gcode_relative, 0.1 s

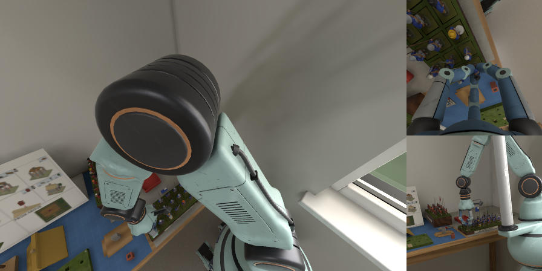R 252 234 62, -8 -2 -100, -54 84 2, 5, tips 0 -7 146, 11 6 147, -10 6 146. Base. Head -41 46. Camera 34 157 698, 53 -46 -72, -65 -76 0

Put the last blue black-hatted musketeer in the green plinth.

G91 G1 X0.4 Y0.9 Z-1.1 A0.0 B0.0 C0.0 S0.0
